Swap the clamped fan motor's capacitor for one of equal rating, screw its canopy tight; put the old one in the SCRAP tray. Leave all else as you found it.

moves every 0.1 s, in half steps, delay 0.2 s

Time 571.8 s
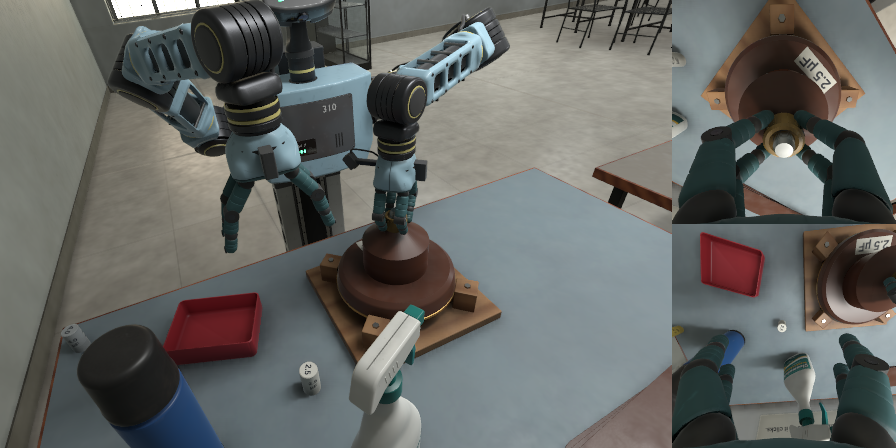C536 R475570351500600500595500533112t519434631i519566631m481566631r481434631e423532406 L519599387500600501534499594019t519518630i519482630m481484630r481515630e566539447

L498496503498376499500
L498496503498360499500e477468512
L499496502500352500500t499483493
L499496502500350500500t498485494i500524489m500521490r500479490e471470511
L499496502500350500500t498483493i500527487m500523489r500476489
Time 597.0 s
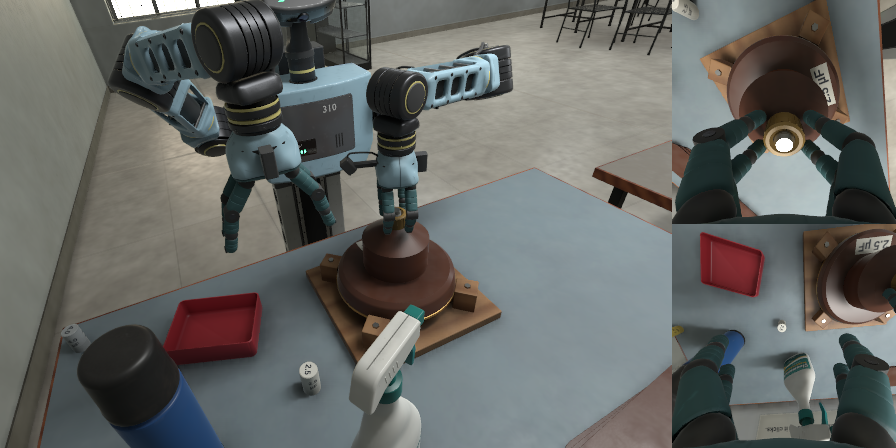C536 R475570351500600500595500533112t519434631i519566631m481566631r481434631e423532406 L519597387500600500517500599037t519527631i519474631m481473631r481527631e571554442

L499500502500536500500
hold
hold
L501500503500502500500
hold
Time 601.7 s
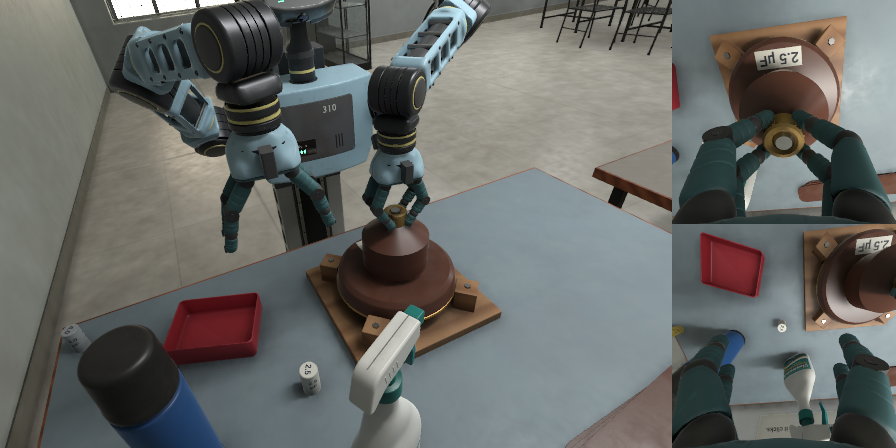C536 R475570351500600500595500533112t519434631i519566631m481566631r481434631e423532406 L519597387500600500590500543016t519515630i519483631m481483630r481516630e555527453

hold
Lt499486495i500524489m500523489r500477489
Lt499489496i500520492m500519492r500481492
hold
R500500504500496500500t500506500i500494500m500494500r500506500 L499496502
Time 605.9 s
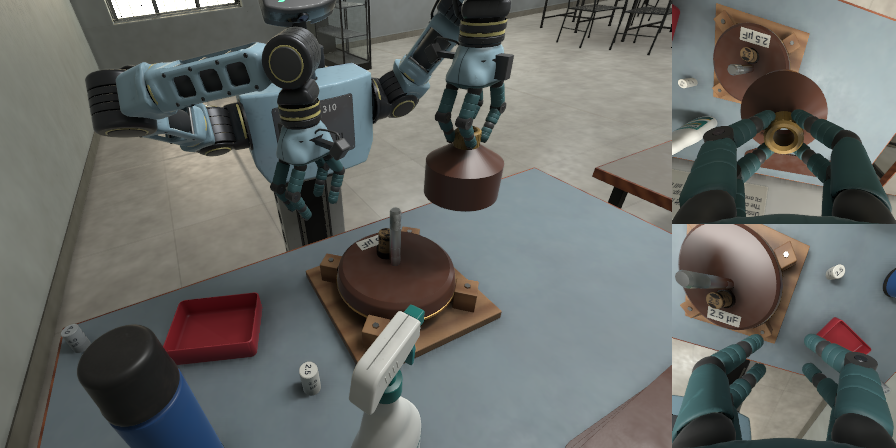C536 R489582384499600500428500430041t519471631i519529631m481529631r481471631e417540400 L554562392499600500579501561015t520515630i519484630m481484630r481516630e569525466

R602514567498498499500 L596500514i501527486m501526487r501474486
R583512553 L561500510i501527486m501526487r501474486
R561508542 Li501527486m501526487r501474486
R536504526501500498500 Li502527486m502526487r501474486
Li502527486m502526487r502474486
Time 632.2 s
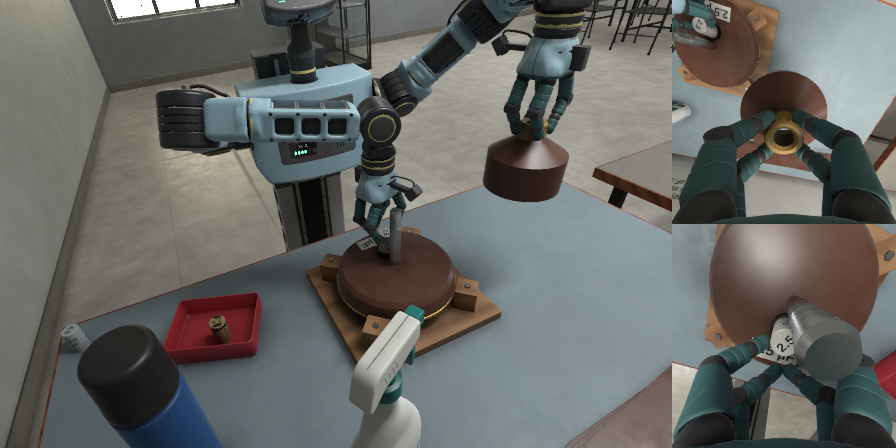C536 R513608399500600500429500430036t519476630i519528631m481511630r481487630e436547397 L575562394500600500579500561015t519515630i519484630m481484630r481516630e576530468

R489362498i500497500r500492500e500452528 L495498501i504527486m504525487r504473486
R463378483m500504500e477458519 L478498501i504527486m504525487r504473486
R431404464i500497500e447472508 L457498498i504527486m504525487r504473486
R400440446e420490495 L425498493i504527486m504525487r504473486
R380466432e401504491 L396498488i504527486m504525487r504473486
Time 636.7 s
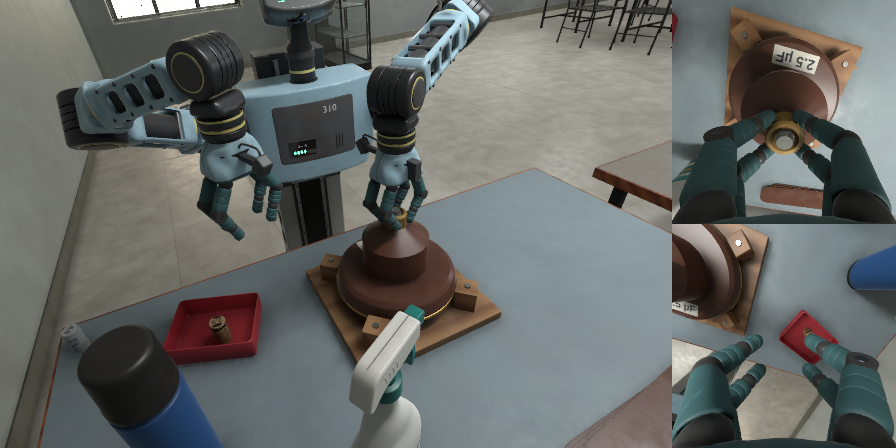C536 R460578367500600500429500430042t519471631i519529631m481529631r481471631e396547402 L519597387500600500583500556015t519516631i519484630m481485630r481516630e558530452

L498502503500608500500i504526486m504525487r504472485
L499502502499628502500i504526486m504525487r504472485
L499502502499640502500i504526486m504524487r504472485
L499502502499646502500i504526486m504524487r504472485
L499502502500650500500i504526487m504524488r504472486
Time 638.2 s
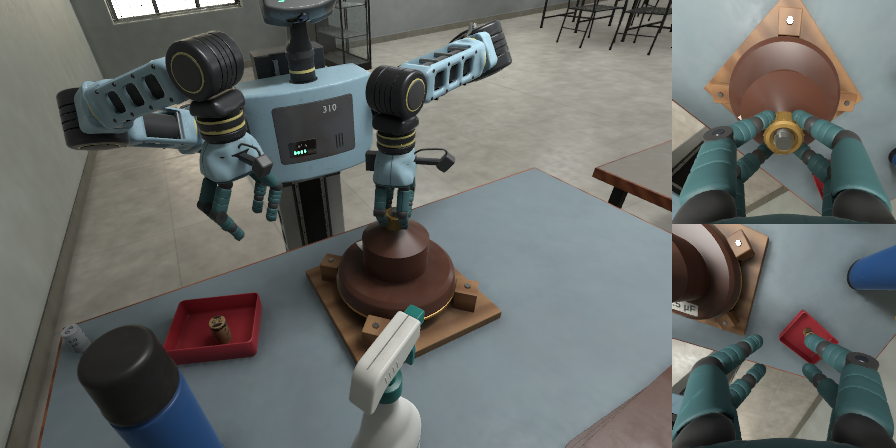C536 R460578367500600500429500430042t519471631i519529631m481529631r481471631e396547402 L519597387500600500450500413015t519515630i519484630m481484630r481516630e569545445

L499502502502650501500i504526486m504525487r504473485
L499502502502650501500i504527486m504525487r504473485
L499500502502650501500i504526487m504525488r504473486e503522490
L499500502501652503500i504526486m504525487r504473485
L499500502499652502500i504526486m504525487r504473485
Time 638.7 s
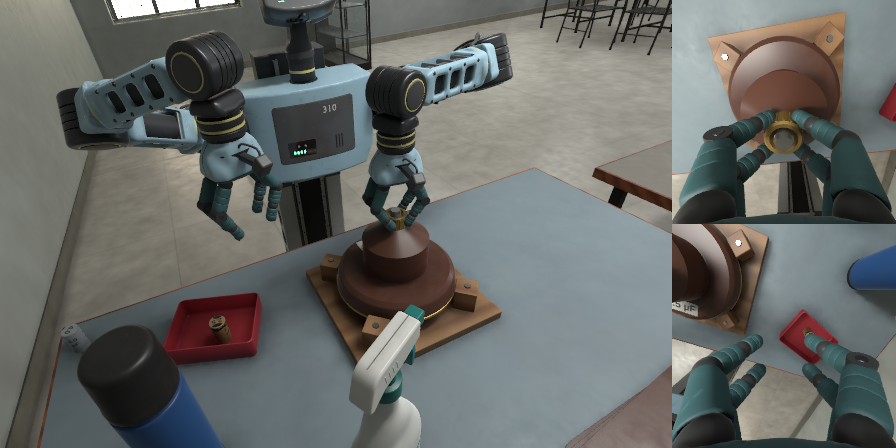C536 R460578367500600500429500430042t519471631i519529631m481529631r481471631e396547402 L519597387500600500400500505015t519515630i519484630m481484630r481516630e570550444

L499500502499652502500i504526486m504525487r504473485
L497500501500650500500i504526486m504525487r504473485
L497500501500650500500i504526486m504525487r504473485e498516492
L497500501500650500500i504526486m504525487r504473485
L497500501502652501500i504526487m504525488r504473486
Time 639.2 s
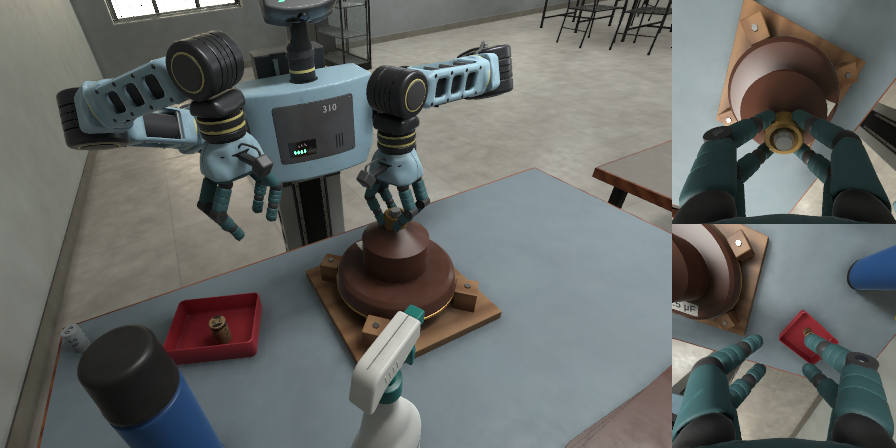C536 R460578367500600500429500430042t519471631i519529631m481529631r481471631e396547402 L519597387500600499451500587015t519515630i519484630m481484630r481516630e571554442

L497500501500648500500i504526487m504525488r504473486
L498500503500630500500i504526486m504525487r504473485
L498500503500606500500i504526486m504525487r504473485
L498500503500570500500i504526486m504525487r504473485
Li504526487m504525488r504473486
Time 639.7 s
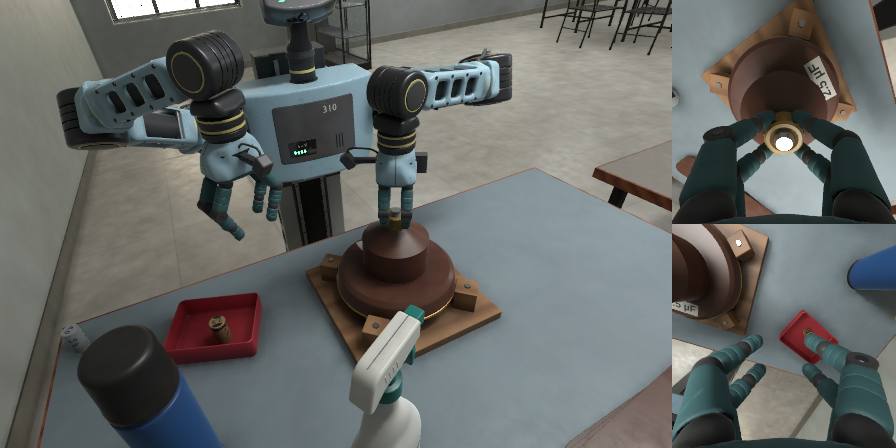C536 R460578367500600500429500430042t519471631i519529631m481529631r481471631e396547402 L519597387500600500530500595015t519515630i519484630m481484630r481516630e571557441

Li504526487m504525488r504473486
Li504526487m504525488r504473486
Li504526486m504525487r504473485
Li504526486m504525487r504473485
L499498502i504526487m504525488r504473486
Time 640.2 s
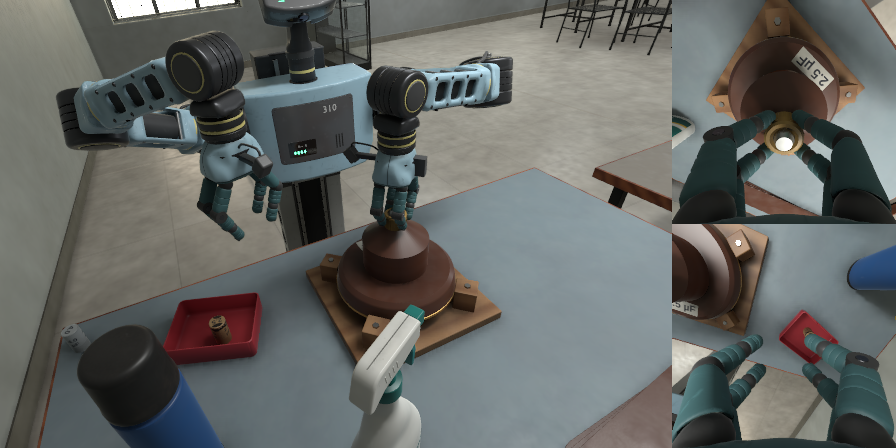C536 R460578367500600500429500430042t519471631i519529631m481529631r481471631e396547402 L519597387500600500545500589015t519515630i519484630m481484630r481516630e571558441

Li504526487m504525488r504473486
Li504526487m504525488r504473486
Li504526486m504525487r504473485
Li504526486m504525487r504473485
Li504526487m504525488r504473486
Li504526487m504525488r504473486
Li504526487m504525488r504473486
Li502525488m503524489r502474487
Lt499493497i502513495m502512495r502487495
L498500503t500501500i500499500m500499500r500501500
L498500503500498500500t500502500i500498500m500498500r500502500
L498500503t500504500i500496500m500496500r500504500
L498500503500494500500t499509500i500491500m500491500r500509500
L498500503500488500500t499510500i500490500m500490500r500510500
L499500502501474498500i500493500r500509500
L501498503501454498500t500502501i500497501m500497501r500503501
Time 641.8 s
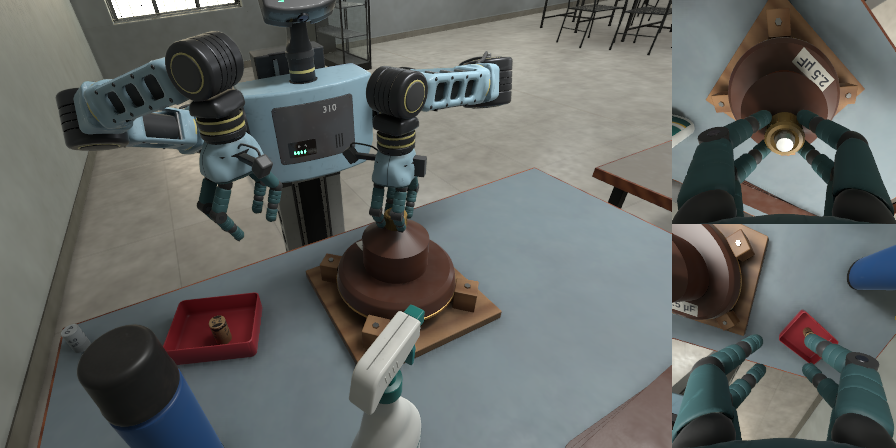C536 R460578367500600500429500430042t519471631i519529631m481529631r481471631e396547402 L519597387500600500543500590032t519525631i519476631m481476630r481525630e571558441

L501498503500424500500r500499501
L501498503498392499500t500499500
L501500503498368499500
L501500503500356500500
L501500503500350500500e497480505
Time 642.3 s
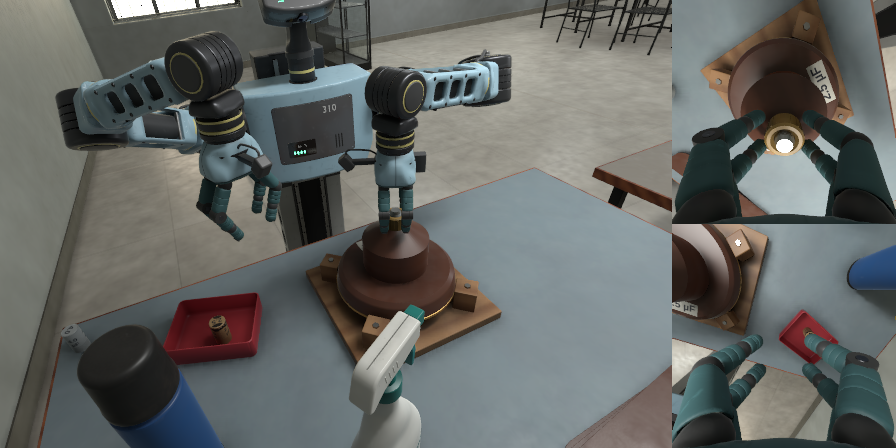C536 R460578367500600500429500430042t519471631i519529631m481529631r481471631e396547402 L518597387500600500492500600037t519527631i519473631m481473631r481527631e571556441

L501498503500348500500
L502498504501346498500
L501498503498346499500
L501500503499346497500
L501500503498346499500
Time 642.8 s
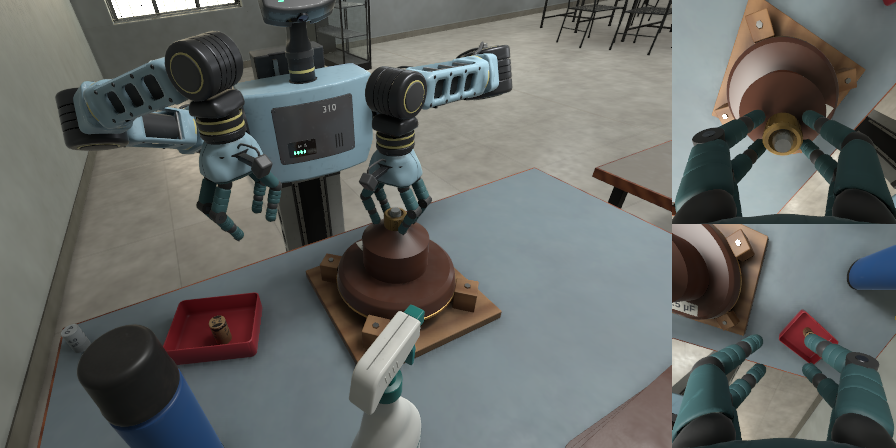C536 R460578367500600500429500430042t519471631i519529631m481529631r481471631e396547402 L519597387500600500407500536037t519527631i519473631m481473631r481527631e571553442

L501500503500346500500e494480506
L501500503500346500500
L501500503500346500500
L501500503501348498500
L501500503501348498500e489474507
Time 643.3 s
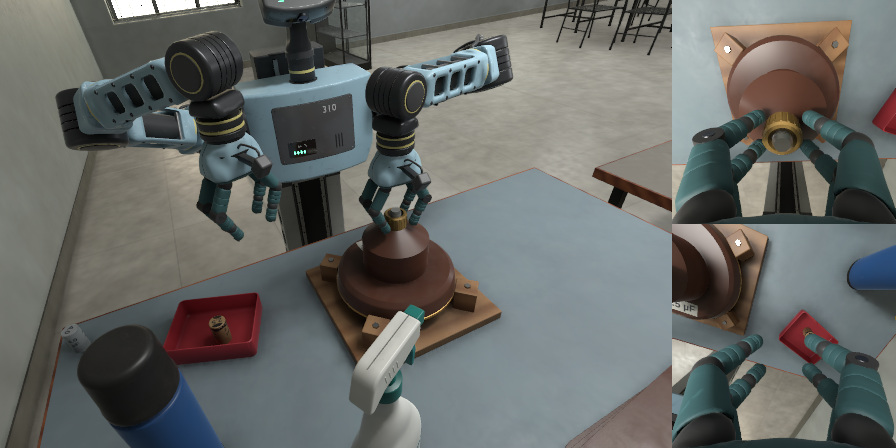C536 R460578367500600500429500430042t519471631i519529631m481529631r481471631e396547402 L519597387500600500416500447037t519527631i519473631m481473631r481526631e570549444

L501500503501346498500
L501500503499346497500
L501498503498346499500
L501500503498346499500
L501500503500346500500e485472510
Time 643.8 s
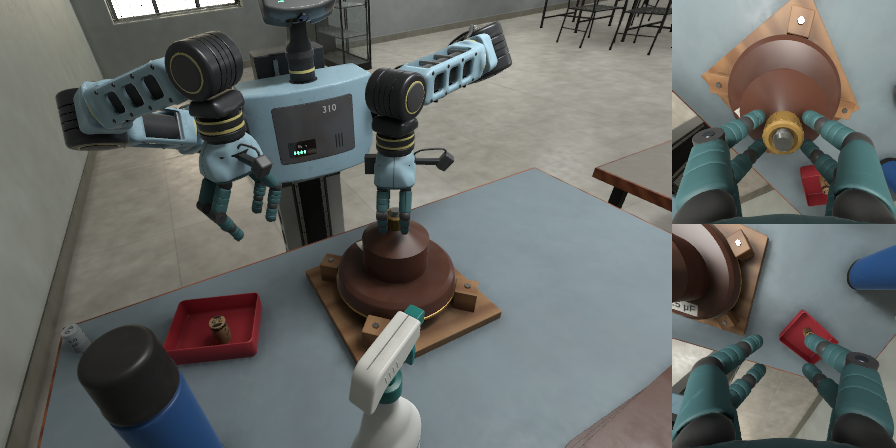C536 R460578367500600500429500430042t519471631i519529631m481529631r481471631e396547402 L519598387500600500502500400037t519527631i519473631m481473631r481526631e568544446

L501500503500346500500
L501500503500346500500
L501500503500348500500
L501500503500348500500
L501500503500348500500
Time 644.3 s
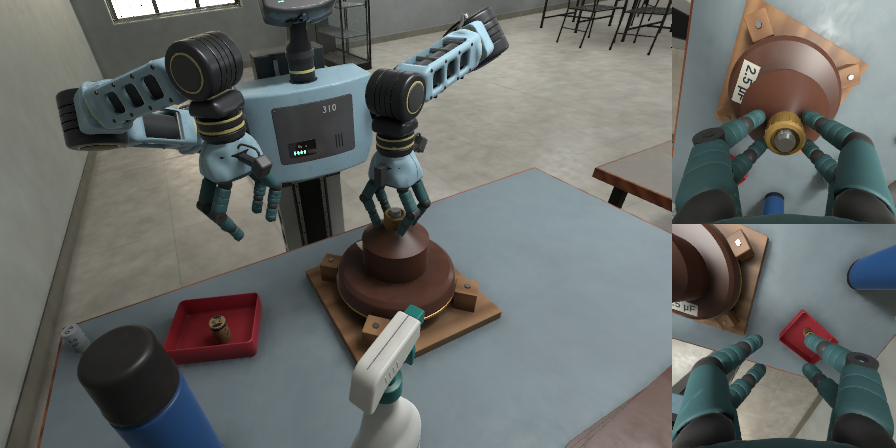C536 R460578367500600500429500430042t519471631i519529631m481529631r481471631e396547402 L519598387500600500592500460037t519527631i519473631m481473631r481526631e565538448

L501500503501346498500
L501500503500360500500
L501500503500382500500e476474509
L501500503500418500500
L501498503500452500500
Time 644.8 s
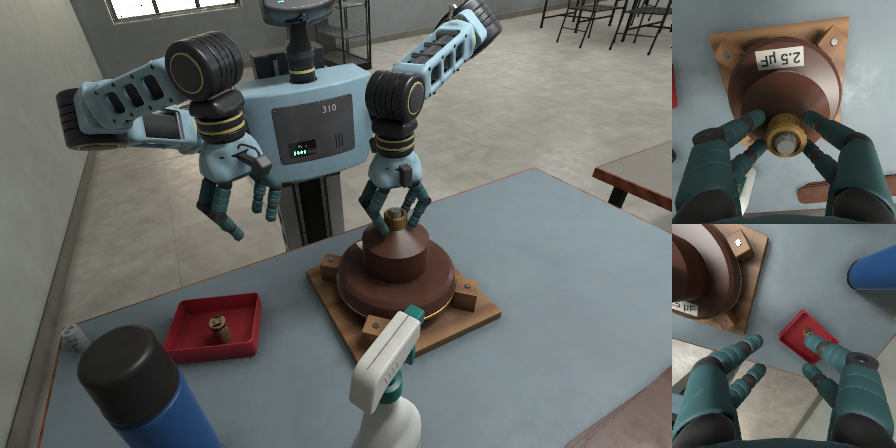C536 R460578367500600500429500430042t519471631i519529631m481529631r481471631e396547402 L519598387500600500590500544037t519527631i519473631m481473631r481526631e562533450

hold
hold
hold
hold
L501500503
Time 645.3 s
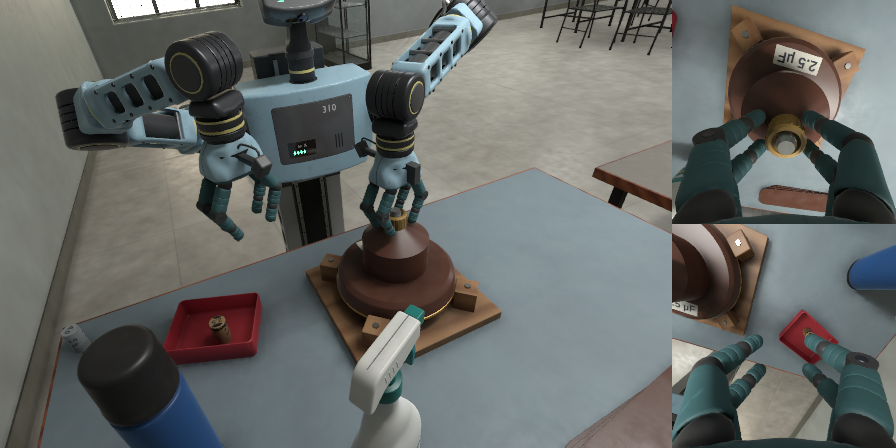C536 R460578367500600500429500430042t519471631i519529631m481529631r481471631e396547402 L519598387500600500579500562037t519527631i519473631m481473631r481526631e560531451

hold
hold
L505502503
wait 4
Lt500496501i500506500m500505500r500494500
hold
L501498503500502500500t500495500i500506500m500505500r500494500
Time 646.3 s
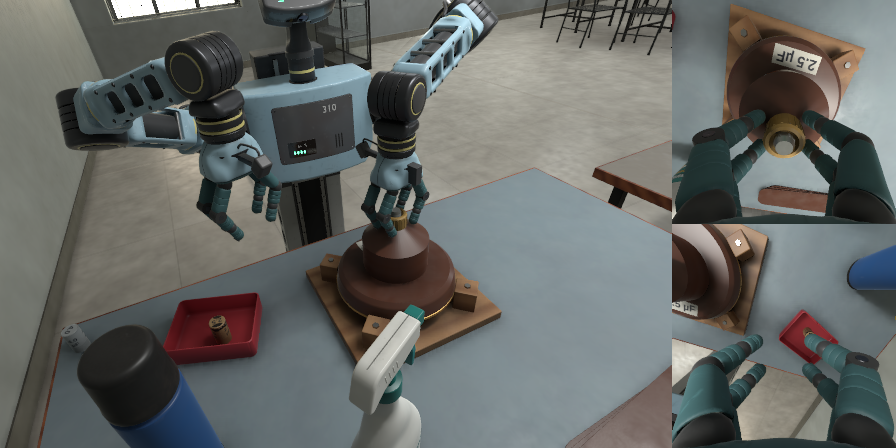C536 R460578367500600500429500430042t519471631i519529631m481529631r481471631e396547402 L519598387500600500579500561037t519526631i519473631m481473631r481526631e560532451

Lt500494500i500506500m500505500r500494500
L501498503500506500500t500494500i500506500m500505500r500494500
L501500503500508500500t500494500i500506500m500505500r500494500
L501500503500514500500t500499500i500501500m500505500r500499500
L501500503500522500500t500495498i500508497m500506498r500492497
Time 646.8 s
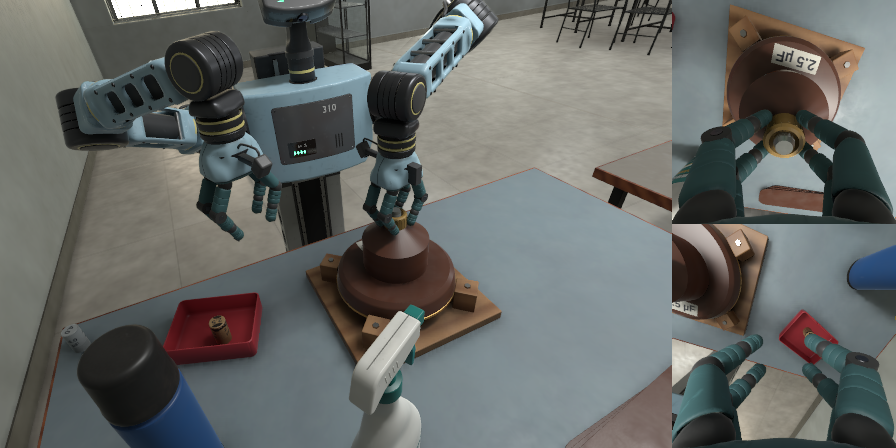C536 R460578367500600500429500430042t519471631i519529631m481529631r481471631e396547402 L519598387500600500580500560022t519519632i519481632m481480631r481519632e561532451

L501500503500542500500t500488495i500519492m500517493r500481492
L501500503500566500500t500481492i500528486m500526487r500472486
L501500503500598500500t500480491i500530485m500528486r500470485
L501500503500622500500r500471485
L501500503499638502500t499482492
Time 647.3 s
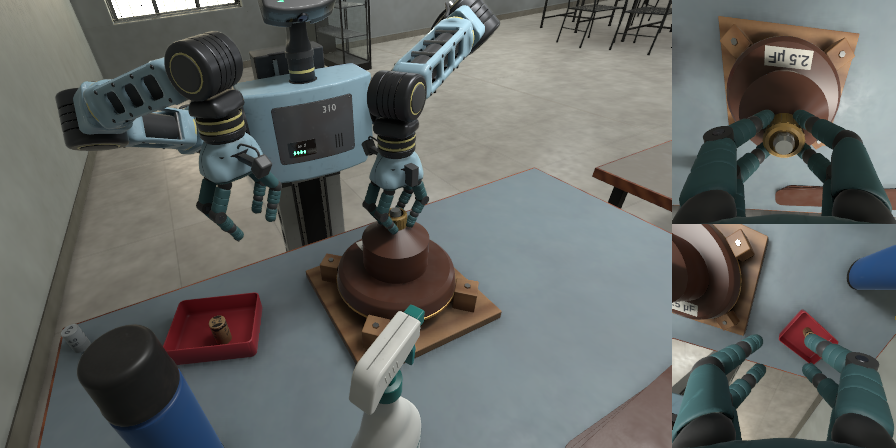C536 R460578367500600500429500430042t519471631i519529631m481529631r481471631e396547402 L519598387500600500593500538017t519516631i519483631m481483631r481517631e562534450

L501500503499646502500t499483492
L501500503500650500500m500527486
L501500503500650500500
L502500504500650500500e512526488
L502500504500650500500
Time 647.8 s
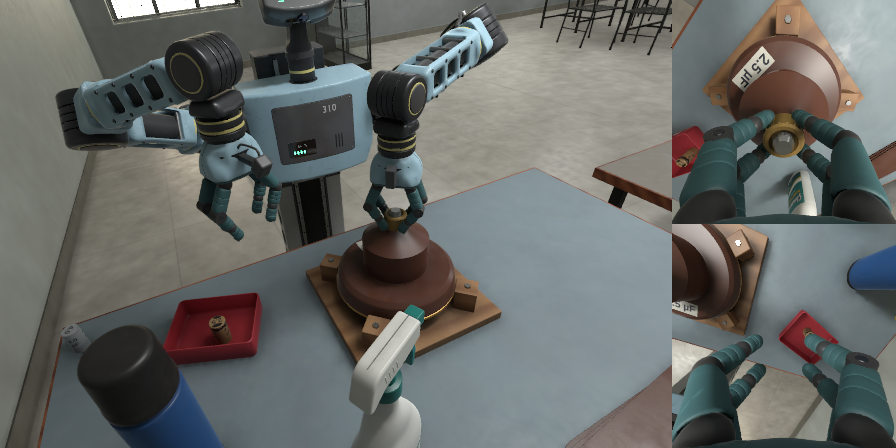C536 R460578367500600500429500430042t519471631i519529631m481529631r481471631e396547402 L519598387500600500585500448016t520515630i519483631m481483631r481516631e567540448

L502500504500652500500
L502502504500652500500
L502502504500652500500
L502502504500650500500
L502502504500650500500
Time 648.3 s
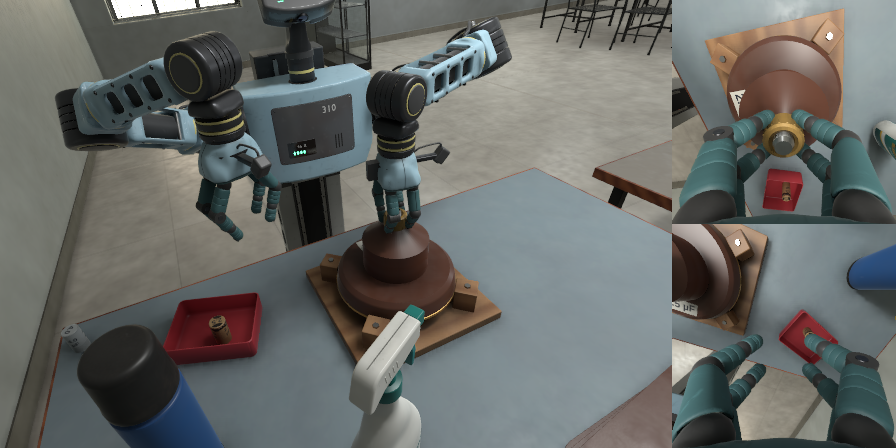C536 R460578367500600500429500430042t519471631i519529631m481529631r481471631e396547402 L519598387500600500501500400016t520515630i519483631m481483631r481516631e569545446

L502502504500650500500e505522491
L502502504502650501500
L502502504500652500500
L502502504502652501500
L502502504499652502500
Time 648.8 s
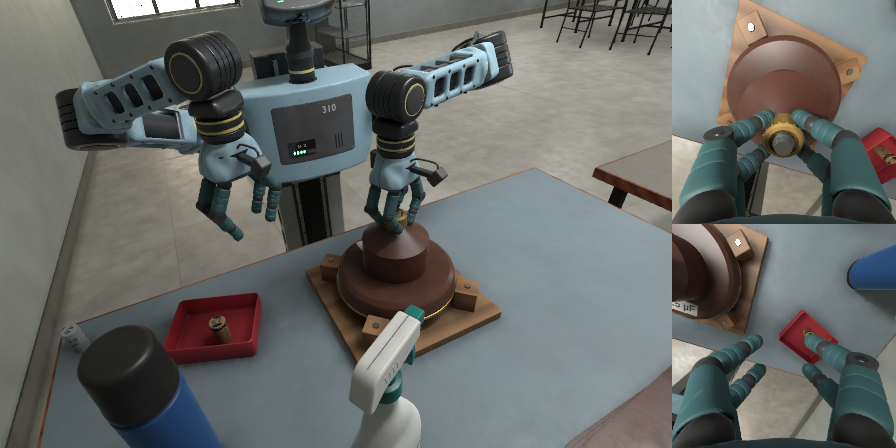C536 R460578367500600500429500430042t519471631i519529631m481529631r481471631e396547402 L519598387500600500416500446016t520515630i519483631m481484631r481516631e570550444

L503502502502650501500
L503502502501650503500e502518492
L503502502502650501500
L502502504501650503500
L502502504500652500500
